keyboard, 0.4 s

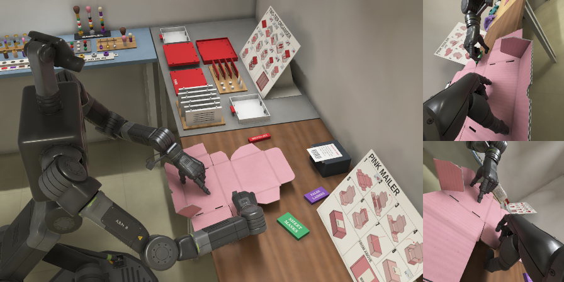R 119 1255 1105, 14 91 39, -32 -33 89, 29, tips 16 17 107, 16 77 108, 6 44 75, -10 40 67, -21 39 60. L -46 1274 1240, 24 97 6, -78 16 60, 73, tips 15 13 122, 15 -106 124, 6 -44 74, -10 -40 66, -21 -39 60. Base. Camera 2088, 1 65 76, 100 -1 0

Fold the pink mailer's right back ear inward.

R> f12 w10 k1 j1 x1 L> x15
